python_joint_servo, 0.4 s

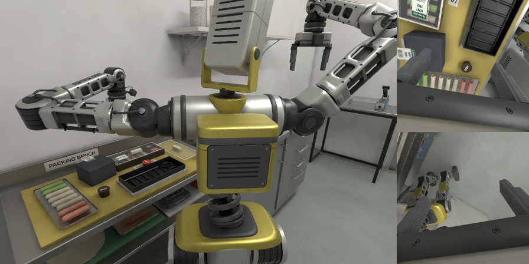R joints 7 136 20 93 -39 109 -163, 301 -356 481, 0 0 -100, 0 -100 0, 110. L joints 143 87 -126 122 -79 103 -10, 318 375 245, 1 0 -100, -71 -71 -1, 96. Torso joints 460. Base. Camera -533 111 537, 94 -6 -35, -6 -100 0
right.servo_j([0.126, 2.378, 0.349, 1.618, -0.687, 1.894, -2.842])
right.gripper.move(0.110)
left.servo_j([2.501, 1.524, -2.191, 2.125, -1.378, 1.806, -0.178])
left.gripper.move(0.096)
torso.move(0.460)
base.move(0.000, 0.000, 0.000)

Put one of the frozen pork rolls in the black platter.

left.servo_j([2.181, 1.876, -1.922, 2.167, -1.589, 1.862, 0.069])
